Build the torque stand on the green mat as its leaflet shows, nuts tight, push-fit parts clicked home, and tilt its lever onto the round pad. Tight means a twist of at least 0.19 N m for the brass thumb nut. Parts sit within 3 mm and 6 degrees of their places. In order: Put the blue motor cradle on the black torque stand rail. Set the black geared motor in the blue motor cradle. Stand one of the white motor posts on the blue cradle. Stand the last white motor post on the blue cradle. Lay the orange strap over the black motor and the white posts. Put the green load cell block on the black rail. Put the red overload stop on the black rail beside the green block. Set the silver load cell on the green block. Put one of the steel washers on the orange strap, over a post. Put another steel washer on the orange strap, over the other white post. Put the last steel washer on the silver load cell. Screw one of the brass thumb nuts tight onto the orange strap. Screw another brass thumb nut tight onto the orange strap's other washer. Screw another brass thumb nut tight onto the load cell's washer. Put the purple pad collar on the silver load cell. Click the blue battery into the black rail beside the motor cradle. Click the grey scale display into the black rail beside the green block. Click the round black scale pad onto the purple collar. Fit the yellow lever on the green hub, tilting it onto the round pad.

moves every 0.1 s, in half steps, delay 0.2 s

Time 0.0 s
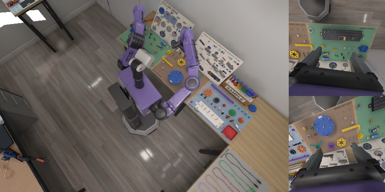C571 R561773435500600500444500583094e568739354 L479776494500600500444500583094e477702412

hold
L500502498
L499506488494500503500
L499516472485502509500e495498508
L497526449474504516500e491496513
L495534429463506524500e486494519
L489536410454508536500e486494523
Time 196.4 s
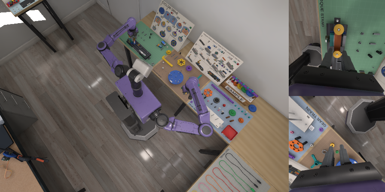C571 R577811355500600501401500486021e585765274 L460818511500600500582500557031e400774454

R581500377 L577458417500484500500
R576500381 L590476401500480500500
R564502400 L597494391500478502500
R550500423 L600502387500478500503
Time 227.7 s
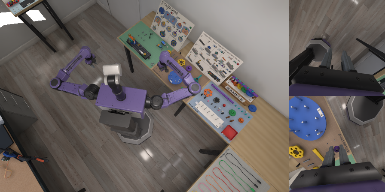C571 R519816434500600500413500450019e574766371 L358818437499600500529500596031e314772366

B529502562
B525502554
L502498500 B521501544
R502498496 B515501531
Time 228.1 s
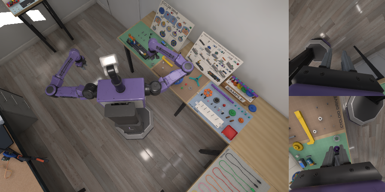C571 R497816459500600500424500435019e564766408 L339818431500600500510500600031e310772352

B509501520
hold
R504498496 L502498498
hold
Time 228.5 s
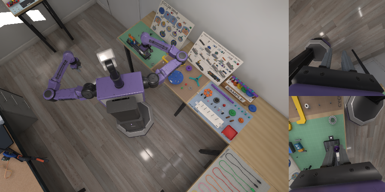C571 R489816467500600500429500430019e559766420 L333818428500600500503500600031e309771348

hold
L500502502
hold
hold
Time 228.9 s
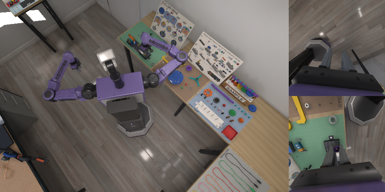C571 R490816466500600501429500430019e560766419 L333818428499600500503500600031e309771349

hold
R491506511 B500500500
R479514528500502500500
R463526553500504500500
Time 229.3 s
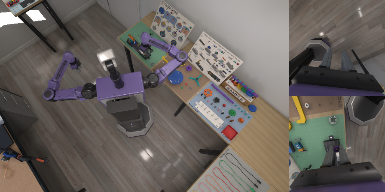C571 R490816466500600501429500430019e559766420 L333818428499600500503500600031e309771349

R446536573500504500500
R437542586500506500500e427516571
R435544590e421520566
R442540579e430520553
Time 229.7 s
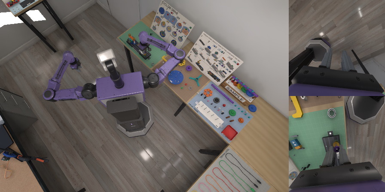C571 R483821476500600500427500431019e551767428 L333818428499600500503500600031e309771349

R456530562502504502500e444518539
R472518537
R486508519
R495504506502500500500
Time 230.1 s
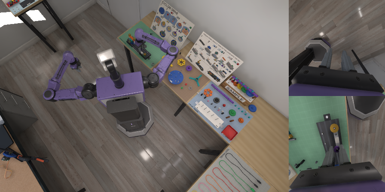C571 R475826487500600499426500433019e541770436 L333818429499600500503500600031e309771349

hold
hold
hold
R500500498
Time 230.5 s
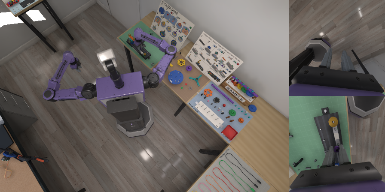C571 R474827488500600500426500433019e541770436 L333818428499600500503500600031e309771349

R501502494
R501504490
R501504488
R501506490
R501506492
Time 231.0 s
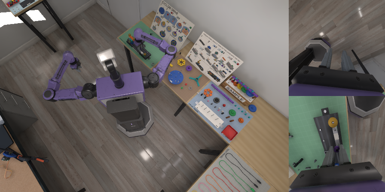C571 R474827487500600500426500433019e541771436 L333818428499600500503500600031e309771349

R500508496
R500510498
R500510500
R500512500
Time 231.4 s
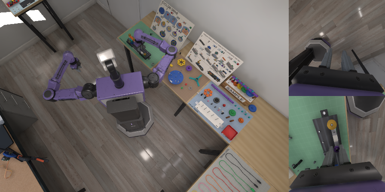C571 R474828485500600500426500433019e542771435 L333818428499600500503500600031e309771349

R500514500
R500514500
R500514500
R500512500
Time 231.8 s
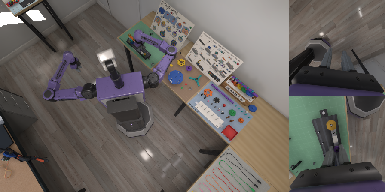C571 R474830485500600500426500433019e542771435 L333818428499600500503500600031e309771349

hold
hold
hold
R500502500500500500510
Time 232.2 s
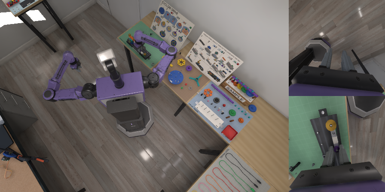C571 R474832485500600500426500433019e542772435 L333818428499600500503500600031e309771349

R500502500500500500508
hold
hold
R500490500
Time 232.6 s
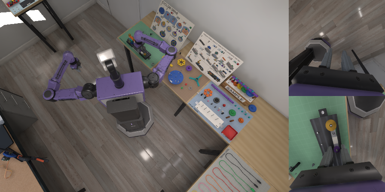C571 R474832485500600500426500433027e542772435 L333818428499600500503500600031e309771349

R500474500
R518460506e506490497
R545454517500496500500
R578464528500494500505
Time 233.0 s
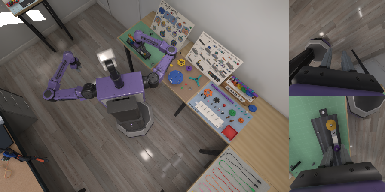C571 R475828486500600500426500433027e542771435 L333818428500600500503500600031e309771349

R603486536500490502500
R619510540500490500500e544508466
R625524541500488500500e539518468
R626530543500488500505e538520466
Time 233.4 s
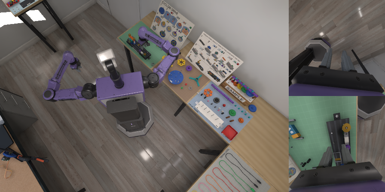C571 R491826491499600500429500430032e548770431 L333818428500600500503500600031e309771349

R628532543500488500500e531516471
R627532541500490498500e525516474
R625532541500490498500
R613528537500490498503
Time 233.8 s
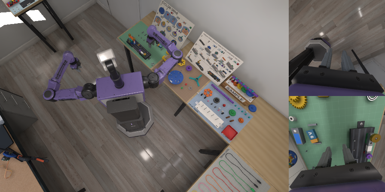C571 R511831498499600500434499425037e553773426 L333818428499600500503500600031e309771349

R592524529
R562516520
R535508512
hold
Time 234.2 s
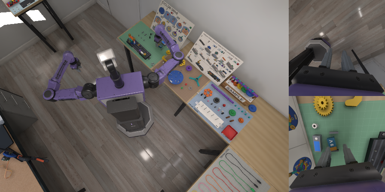C571 R525835503500600499437499423040e555774425 L333818428499600500503500600031e309771349

hold
hold
hold
R500510500
R498520500
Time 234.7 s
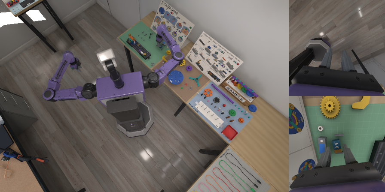C571 R526835503500600500437500423040e555774425 L333818428499600500503500600031e309771349

R498528500
R498530500
R500524500
R500516500
